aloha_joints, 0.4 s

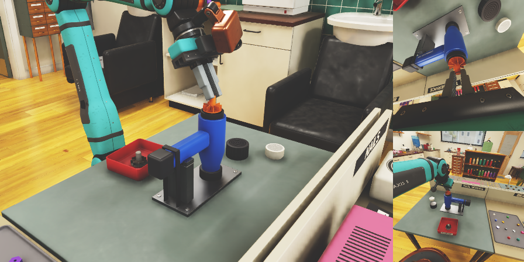R joints 16 -26 118 0 54 0, 501 -125 215, 53 -16 -83, 28 96 0, 12. Camera 870 -783 477, -48 77 -42, 85 53 1
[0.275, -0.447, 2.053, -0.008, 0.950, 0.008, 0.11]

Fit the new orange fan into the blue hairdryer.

[0.275, -0.448, 2.099, -0.008, 0.905, 0.008, 0.00]
